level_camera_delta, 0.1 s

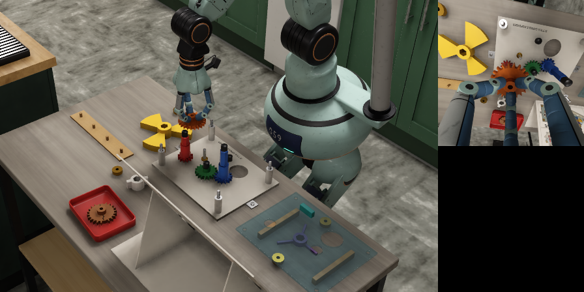R -50 971 1336, 0 100 0, 34 0 -94, 16, tips 0 -18 145, 13 8 145, -13 8 145. Base. Camera 1115, 1 63 78, 100 -2 0

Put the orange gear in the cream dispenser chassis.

R526514498500500499485t500506498i493495497m507496497 B500500500
